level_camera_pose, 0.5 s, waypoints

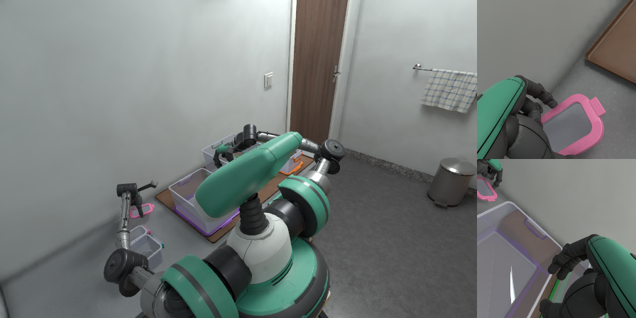R -99 623 925, -11 99 8, -82 -14 56, 33, tips 15 22 124, 24 71 125, 7 71 125, -10 40 66, -21 39 60. L -501 809 885, 0 100 0, 45 0 -89, 46, tips 15 -5 125, 16 -87 126, 6 -45 63, -10 -43 56, -22 -42 51. Base. Camera 866, -3 54 84, 100 6 0
R475656481489599508418486556033t500500500i500500500m500500500r500500500l500500500 L375702471500600500545500411046t500500500i500500500m500500500r500500500l500500500 B500500500

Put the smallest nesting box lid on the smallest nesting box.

L377691453500600500558500419031t500489500i501511500
